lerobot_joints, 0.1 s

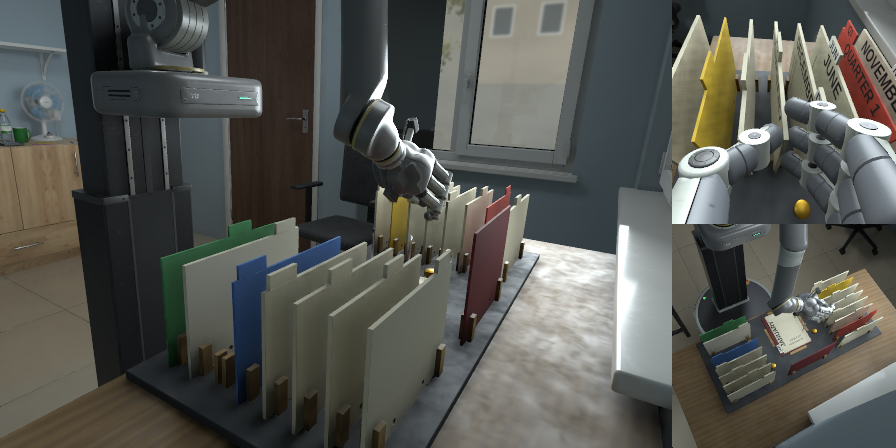R joints -20 54 -15 120 82 77 -105, 511 265 158, 12 82 -57, 99 -9 7, 2, tips 0 -13 176, 30 9 178, 0 12 179, -30 8 178. Torso joints 886. Base. Camera 827 -574 342, -52 81 -27, 84 55 4
{"j1.pos": -19.9, "j2.pos": 53.6, "j3.pos": -15.4, "j4.pos": 120.3, "j5.pos": 82.0, "j6.pos": 77.1, "j7.pos": -105.1, "grip.pos": 1, "thumb_x.pos": 0.0, "thumb_y.pos": -13.1, "thumb_z.pos": 176.3, "index_x.pos": 30.3, "index_y.pos": 9.1, "index_z.pos": 178.1, "middle_x.pos": 0.0, "middle_y.pos": 12.4, "middle_z.pos": 179.1, "ring_x.pos": -30.3, "ring_y.pos": 8.3, "ring_z.pos": 178.2, "t1.pos": 886.4, "forward.pos": 0.0, "left.pos": 0.0, "turn_left.pos": 0.0}

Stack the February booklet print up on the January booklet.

{"j1.pos": -19.3, "j2.pos": 53.5, "j3.pos": -15.5, "j4.pos": 120.6, "j5.pos": 81.3, "j6.pos": 77.4, "j7.pos": -105.5, "grip.pos": 0, "thumb_x.pos": 0.0, "thumb_y.pos": -3.5, "thumb_z.pos": 171.8, "index_x.pos": 30.3, "index_y.pos": 6.0, "index_z.pos": 176.0, "middle_x.pos": 0.0, "middle_y.pos": 5.3, "middle_z.pos": 176.0, "ring_x.pos": -30.3, "ring_y.pos": 4.3, "ring_z.pos": 176.1, "t1.pos": 886.4, "forward.pos": 0.0, "left.pos": 0.0, "turn_left.pos": 0.0}
